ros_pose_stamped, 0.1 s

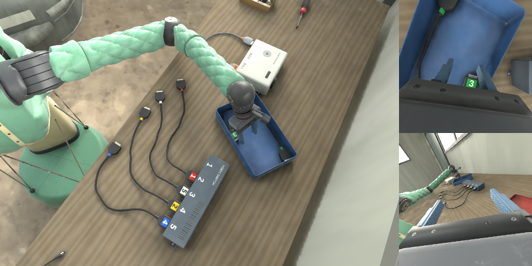R 687 -34 248, -7 100 -7, 99 6 -12, 110. L 529 840 44, 37 10 -92, 25 -97 0, 56. Camera 821 482 1014, -36 19 -92, 43 90 2
right_pose: {position: {x: 0.6868, y: -0.0342, z: 0.2477}, orientation: {x: -0.531, y: -0.503, z: -0.435, w: 0.524}}
right_gripper: {position: 0.1100}
left_pose: {position: {x: 0.5289, y: 0.8402, z: 0.0438}, orientation: {x: -0.973, y: -0.122, z: -0.194, w: 0.027}}
left_gripper: {position: 0.0559}

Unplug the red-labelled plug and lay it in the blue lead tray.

right_pose: {position: {x: 0.6868, y: -0.0342, z: 0.2476}, orientation: {x: -0.531, y: -0.503, z: -0.435, w: 0.524}}
left_pose: {position: {x: 0.5295, y: 0.8399, z: 0.0746}, orientation: {x: -0.973, y: -0.122, z: -0.194, w: 0.027}}
